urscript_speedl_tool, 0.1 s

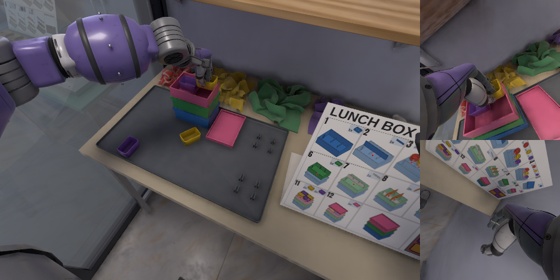R 327 286 -8, -9 55 -83, 68 64 36, 46, tips 15 16 124, 21 78 125, 4 78 125, -12 79 122. L -18 394 512, 8 99 10, -37 12 -92, 0, tips 15 -39 124, 24 -52 125, 7 -53 125, -10 -43 56. Base. Head 24 54. Camera 568, 0 81 59, 100 0 0

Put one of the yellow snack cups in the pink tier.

speedl(in_tool([0.000, 0.000, 0.000, 0.00, 0.00, 0.00]), a=5) # right
rq_move(133) # right
set_thumb([0.000, 0.000, 0.000]) # right
set_index([0.000, 0.000, 0.000]) # right
set_middle([0.000, 0.000, 0.000]) # right
set_ring([0.000, 0.000, 0.000]) # right
speedl(in_tool([0.002, 0.013, 0.095, 0.00, 0.00, 0.00]), a=5) # left
rq_move(255) # left
set_thumb([0.000, 0.000, 0.000]) # left
set_index([0.000, 0.000, 0.000]) # left
set_middle([0.000, 0.000, 0.000]) # left
set_ring([0.000, 0.000, 0.000]) # left
set_base([0.000, 0.000, 0.00])
set_head([0.00, 0.00])
